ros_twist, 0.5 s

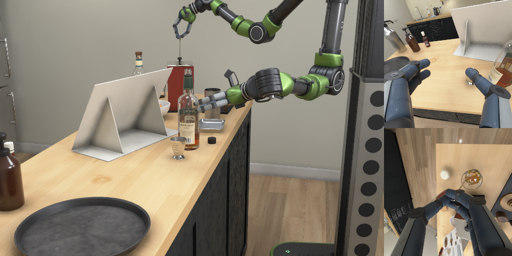R 722 -537 1253, 42 1 -91, -91 -2 -42, 0, tips 0 -4 144, 12 3 146, -12 3 146. L 524 449 1128, 94 0 -33, -9 -96 -26, 68, tips 0 43 145, 12 -42 147, -12 -42 146. Base. Camera 414 1875 1491, 10 -95 -29, -100 -10 -1

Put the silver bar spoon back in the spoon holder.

right_twist: {linear: {x: -0.004, y: -0.001, z: 0.001}, angular: {x: 0.00, y: 0.00, z: 0.00}}
right_gripper: {position: 0.000}
right_thumb: {thumb_x: 0.000, thumb_y: 0.000, thumb_z: 0.000}
right_index: {index_x: 0.000, index_y: 0.000, index_z: 0.000}
right_middle: {middle_x: 0.000, middle_y: 0.000, middle_z: 0.000}
left_twist: {linear: {x: 0.001, y: 0.000, z: 0.000}, angular: {x: 0.00, y: 0.00, z: 0.00}}
left_gripper: {position: 0.068}
left_thumb: {thumb_x: 0.000, thumb_y: 0.000, thumb_z: 0.000}
left_index: {index_x: 0.000, index_y: 0.000, index_z: 0.000}
left_middle: {middle_x: 0.000, middle_y: 0.000, middle_z: 0.000}
cmd_vel: {linear: {x: 0.000, y: 0.000}, angular: {z: 0.000}}
